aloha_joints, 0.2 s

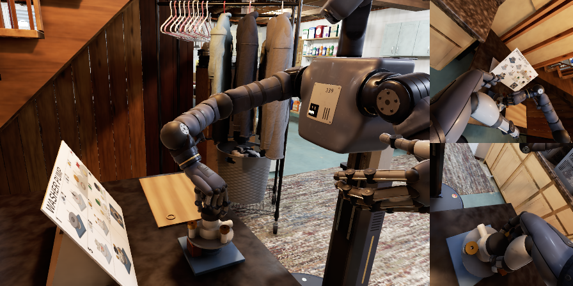R joints 75 -1 -85 53 111 -81 -86, 501 101 897, 0 0 -100, -71 70 0, 30, tips 15 15 124, 16 75 125, 6 45 63, -10 43 56, -22 42 51. L joints -11 40 63 116 -72 94 -112, 353 408 1144, 22 -97 -11, -88 -25 41, 96, tips 15 12 123, 21 -106 124, 4 -106 125, -13 -107 122, -28 -104 102. Torso joints 708. Base. Camera 696 717 1281, -29 -91 -29, -95 30 3
[-0.185, 0.699, 1.093, 2.027, -1.261, 1.636, -1.955, 1.00, 0.015, 0.012, 0.123, 0.021, -0.106, 0.124, 0.004, -0.106, 0.125, -0.013, -0.107, 0.122, -0.028, -0.104, 0.102, 1.303, -0.016, -1.478, 0.928, 1.942, -1.416, -1.503, 0.32, 0.015, 0.015, 0.124, 0.016, 0.075, 0.125, 0.006, 0.045, 0.063, -0.010, 0.043, 0.056, -0.022, 0.042, 0.051, 0.708, 0.000, 0.000, 0.000]

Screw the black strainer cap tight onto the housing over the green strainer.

[-0.186, 0.696, 1.092, 2.027, -1.263, 1.636, -1.958, 1.00, 0.015, 0.012, 0.123, 0.021, -0.106, 0.124, 0.004, -0.106, 0.125, -0.013, -0.107, 0.122, -0.028, -0.104, 0.102, 1.306, -0.020, -1.503, 0.917, 1.961, -1.401, -1.517, 0.16, 0.017, 0.031, 0.122, 0.017, 0.060, 0.122, 0.006, 0.045, 0.063, -0.010, 0.043, 0.056, -0.022, 0.042, 0.051, 0.710, 0.000, 0.000, 0.000]
